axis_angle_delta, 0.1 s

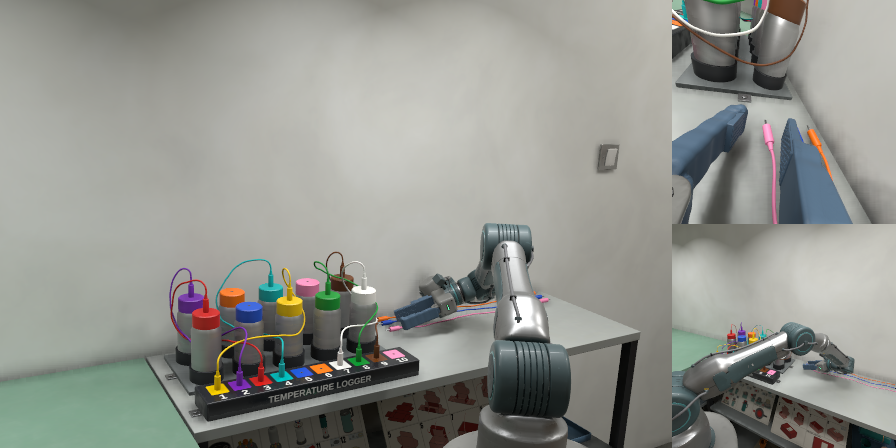R 642 -352 38, 55 75 -37, 82 -58 4, 46. Base. Camera -544 979 691, 72 -66 -22, -67 -74 3

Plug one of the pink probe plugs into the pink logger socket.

position: 0.1 1.1 -1.2; rotation: 0.01 0.05 1.00 1.2; gripper: 3.3
base: 0.0 0.0 0.0
